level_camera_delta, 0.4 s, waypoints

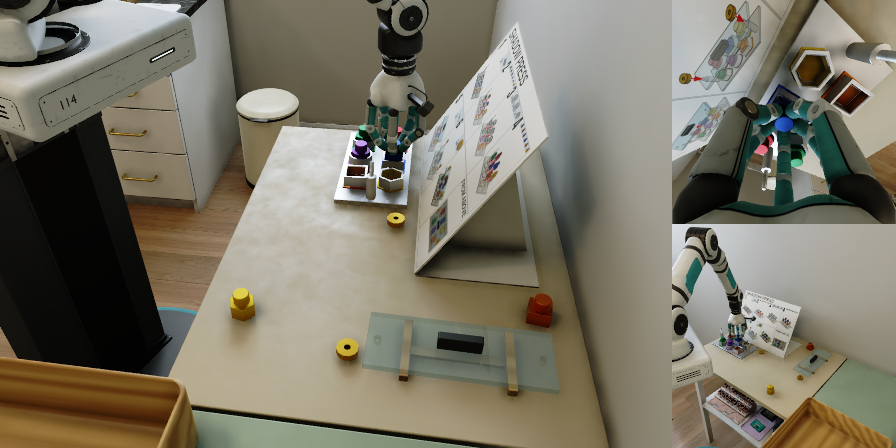R 106 572 967, 0 100 -1, -87 0 50, 18, tips 0 -17 146, 16 -5 146, 10 14 146, -10 14 146, -16 -5 146. Base. Camera 1418, -1 62 78, 100 1 0

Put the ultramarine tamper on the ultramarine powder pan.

R500507501500500500486t500512493i482505489m491485490r510486490l517506490 B500500500
